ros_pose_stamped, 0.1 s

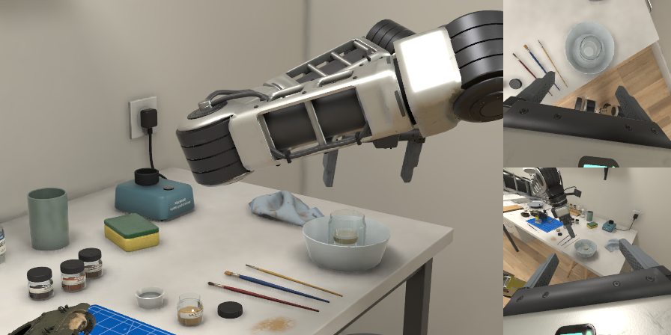R 374 -72 292, 22 95 -23, 94 -14 32, 110. L 367 234 171, 34 1 -94, 3 -100 0, 110. Camera -678 578 496, 95 -15 -28, -16 -99 0
right_pose: {position: {x: 0.3738, y: -0.0723, z: 0.2919}, orientation: {x: -0.526, y: -0.584, z: -0.542, w: 0.298}}
right_gripper: {position: 0.1100}
left_pose: {position: {x: 0.3673, y: 0.2340, z: 0.1709}, orientation: {x: -0.985, y: -0.015, z: -0.173, w: 0.002}}
left_gripper: {position: 0.1100}

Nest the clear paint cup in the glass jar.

finished: true
